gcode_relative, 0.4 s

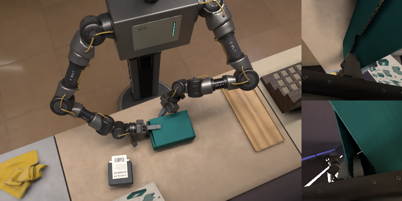R 421 -68 963, 17 98 -7, -36 0 -93, 9. L 363 -36 960, 29 -56 -77, 95 13 27, 0. Base. Camera 793 -231 2251, -38 12 -92, 29 96 1

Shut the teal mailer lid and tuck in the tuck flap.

T1 G91 G1 X0.0 Y0.0 Z0.0 A0.0 B0.0 C0.0 S1.2
T2 G91 G1 X20.1 Y25.5 Z43.3 A0.0 B0.0 C0.0 S0.4
